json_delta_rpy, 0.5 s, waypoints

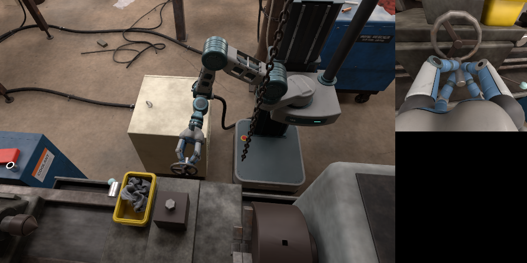R 449 -478 852, 95 -16 -27, -30 -71 -64, 14, tips 0 -20 156, 12 0 157, 0 13 157, -20 0 157. Camera 889 -354 1773, -55 -8 -83, -10 99 -3

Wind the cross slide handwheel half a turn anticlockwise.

{"arm": {"position": {"x": -1.0, "y": -6.5, "z": 1.9}, "rotation": {"roll": -7.1, "pitch": 1.5, "yaw": 2.1}, "grip": 0.00, "thumb": {"thumb_x": 0.0, "thumb_y": 24.9, "thumb_z": -14.9}, "index": {"index_x": -35.9, "index_y": 0.0, "index_z": -29.0}, "middle": {"middle_x": 0.0, "middle_y": -37.9, "middle_z": -30.0}, "ring": {"ring_x": 38.9, "ring_y": 0.0, "ring_z": -28.9}}}
